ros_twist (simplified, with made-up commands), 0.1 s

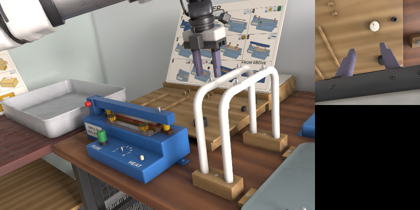R 823 -69 118, 6 0 -100, -13 -99 0, 50. Base. Camera 113 -473 328, 71 62 -33, 60 -78 -15

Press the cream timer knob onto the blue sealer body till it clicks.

twist: {linear: {x: 0.066, y: -0.086, z: -0.158}, angular: {x: -0.01, y: 0.24, z: 0.04}}
gripper: {position: 0.050}
cmd_vel: {linear: {x: 0.000, y: 0.000}, angular: {z: 0.00}}
